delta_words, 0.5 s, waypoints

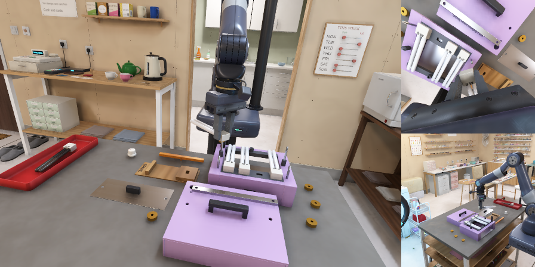R 77 246 587, 0 100 0, -79 0 -61, 30. Base. Camera 1290, 2 39 92, 100 -6 0

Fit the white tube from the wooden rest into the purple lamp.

R right 103 down 28 near 39 cw 45 close 7 B500500500
